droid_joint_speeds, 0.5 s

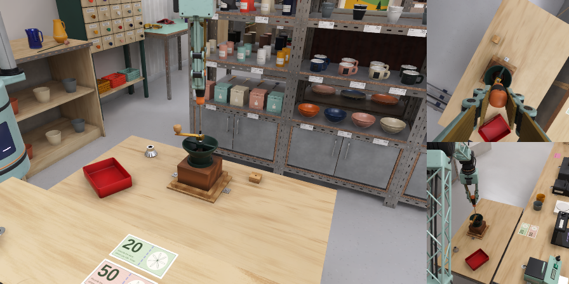R joints -19 34 97 0 49 -3, 771 258 1161, 0 0 -100, 38 -92 0, 31. Torso joints 226. Base. Camera 1169 -457 1417, -38 78 -49, 89 45 2

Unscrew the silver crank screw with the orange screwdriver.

[0.01, 0.00, -0.01, 0.01, 0.01, -1.55, 0.88, 0.000, 0.000, 0.000, 0.000]
